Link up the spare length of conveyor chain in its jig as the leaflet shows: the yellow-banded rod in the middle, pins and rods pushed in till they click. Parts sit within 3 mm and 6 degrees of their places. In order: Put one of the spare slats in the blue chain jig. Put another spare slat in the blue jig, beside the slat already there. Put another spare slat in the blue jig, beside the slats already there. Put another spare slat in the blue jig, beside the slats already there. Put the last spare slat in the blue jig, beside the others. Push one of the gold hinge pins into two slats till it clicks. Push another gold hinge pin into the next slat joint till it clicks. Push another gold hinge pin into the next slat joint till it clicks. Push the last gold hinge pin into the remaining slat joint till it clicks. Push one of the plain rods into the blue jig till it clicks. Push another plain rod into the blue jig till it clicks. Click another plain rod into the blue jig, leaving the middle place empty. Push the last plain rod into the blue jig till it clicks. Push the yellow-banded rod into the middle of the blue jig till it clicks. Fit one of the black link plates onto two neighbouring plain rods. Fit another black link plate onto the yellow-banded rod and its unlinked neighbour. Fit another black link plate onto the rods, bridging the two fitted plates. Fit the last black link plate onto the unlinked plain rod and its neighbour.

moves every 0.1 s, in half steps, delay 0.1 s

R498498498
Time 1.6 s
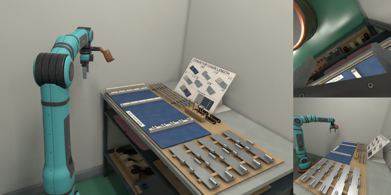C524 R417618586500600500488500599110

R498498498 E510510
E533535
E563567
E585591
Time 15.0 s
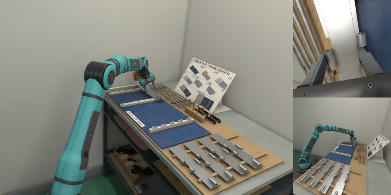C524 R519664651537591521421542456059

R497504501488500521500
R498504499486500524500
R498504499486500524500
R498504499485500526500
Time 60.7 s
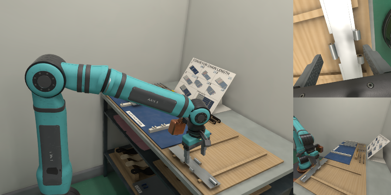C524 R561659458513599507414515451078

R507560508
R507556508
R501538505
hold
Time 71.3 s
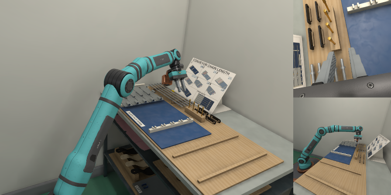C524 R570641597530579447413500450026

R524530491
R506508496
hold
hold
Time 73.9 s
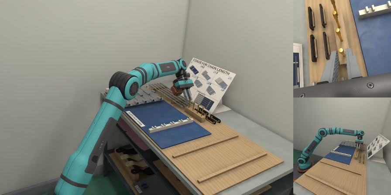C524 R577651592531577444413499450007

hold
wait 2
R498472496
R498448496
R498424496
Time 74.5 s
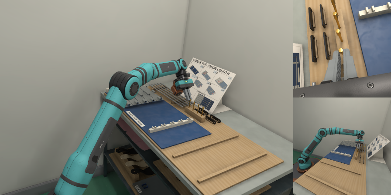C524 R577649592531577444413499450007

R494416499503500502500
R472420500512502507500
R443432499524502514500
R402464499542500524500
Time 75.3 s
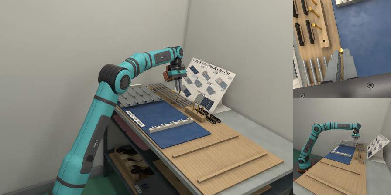C524 R553638593514596476413500450007

R338536508571500541500
R338532507571502541500
R338530507571502541500
R339528506571502541500
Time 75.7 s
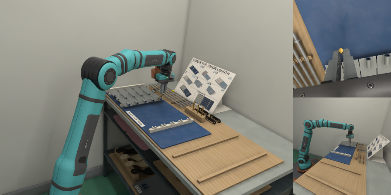C524 R531644595495600509413500450007

R340526504571500541500
R340526505571500541500
R344526502569500540500
R363538501561502534500
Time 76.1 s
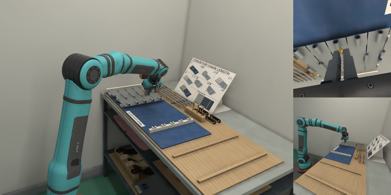C524 R502649596472583549414500450007

R389554500549502527500
R427570499533502519500
R460576498519500511500
R483558497
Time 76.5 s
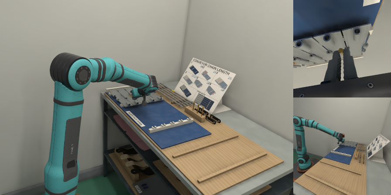C524 R488658596463566566413501451007

hold
R497510498
hold
hold
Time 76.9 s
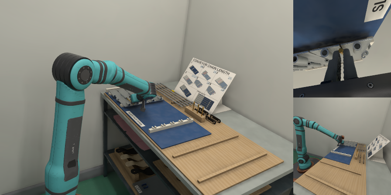C524 R487663596463565566413501450007

hold
R496500502502500501500
R493504508
R491504511
R491502511502500501500
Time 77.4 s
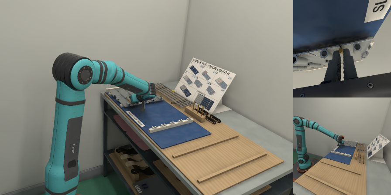C524 R487664597462564567413500450007

R491498511
R492498509
hold
hold
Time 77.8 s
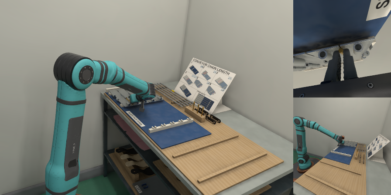C524 R486664599462564567413500450007

hold
hold
R489498515
R481498528
R473498542
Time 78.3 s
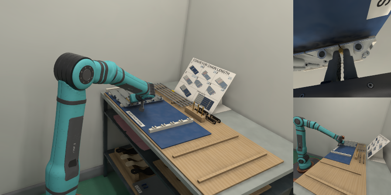C524 R485664600462564567413500450007

R471498546
R471498546
R473498542
R475498539
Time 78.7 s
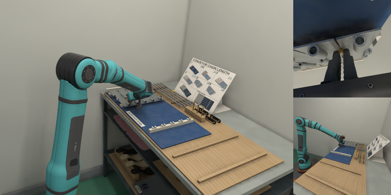C524 R481664607462564567413500450007

R476498537
R478498534
R480498530
R479498529
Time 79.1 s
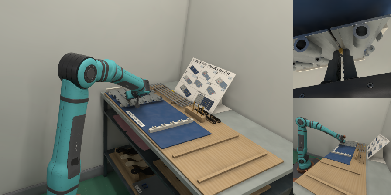C524 R479664612462564567413500450007

R480498527
R483498522
hold
hold
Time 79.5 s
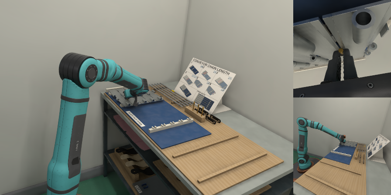C524 R477664616463565567413500451007

hold
R497498501
R500498496
R501498494
hold
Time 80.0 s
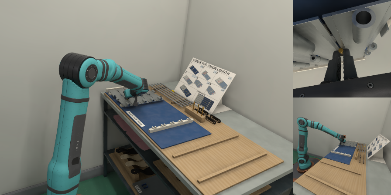C524 R477664616462564567413501450007

hold
R497498498500500500513
hold
hold
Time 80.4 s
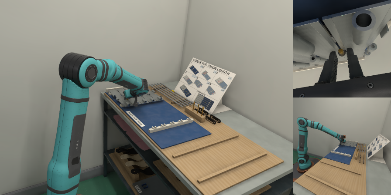C524 R476664615462564567413501451020

R498496499
hold
R498496499
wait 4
R504472489
R514448480498500499500
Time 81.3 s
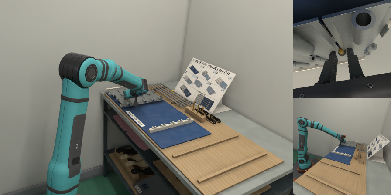C524 R477664615462564567413500451020

R535420474490500494500
R564410472477500487500
R606428471458500476500
R645450464443500467506
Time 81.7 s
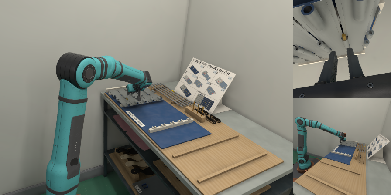C524 R485651611466572561413500450020

R673472457432500461500
R684480454427500458500
R689480450427502458500
R689478451426502457500
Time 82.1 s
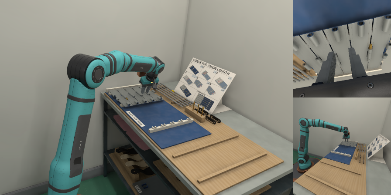C524 R513647605483594529414500450026

R690474449426502457500
R689472450426502457500
R689470450426500457500
R686468450425500457500
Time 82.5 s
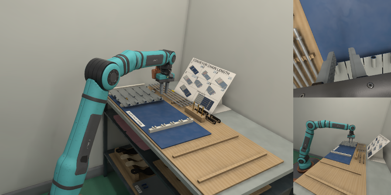C524 R543643597506599490413500451026

R686468450425500457500
R679474453427500458500
R649504461439500465500
R608536472453500473500
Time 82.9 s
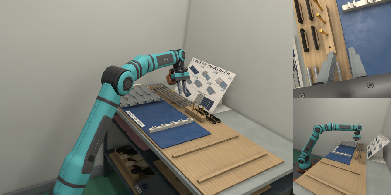C524 R572640590526585454413500451026

R561542482
hold
R507510495
hold
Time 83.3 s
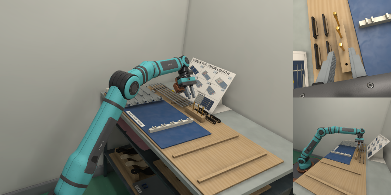C524 R579645588531577445413500451026

hold
hold
R498498499
R499500497
R504512489
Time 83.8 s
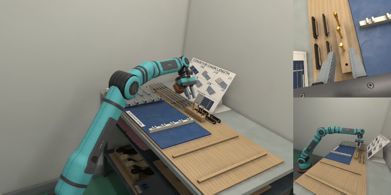C524 R579646588531577444413500451026

R509524480498500499500
R512530475
R512528475
R508518482
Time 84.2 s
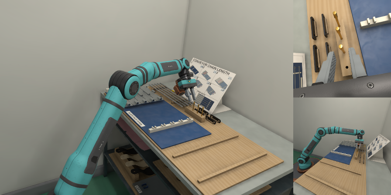C524 R581650585531577444413500451026

hold
hold
R498498499501500498474
hold
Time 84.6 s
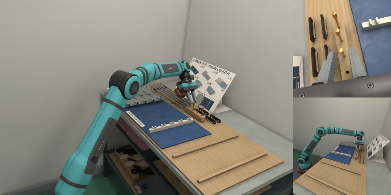C524 R582652584532576444413500451026

hold
hold
R499496497
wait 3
R498470499
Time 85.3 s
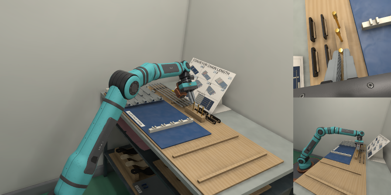C524 R582652584532576444413500451007

R498444499
R498420499502500501500
R491414500503500502500
R465422505516500509500
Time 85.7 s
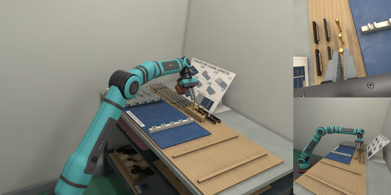C524 R582642584532577445413500451007

R430440513531500518500
R390474523550500529500
R363508530566500538500
R344532535575500543500
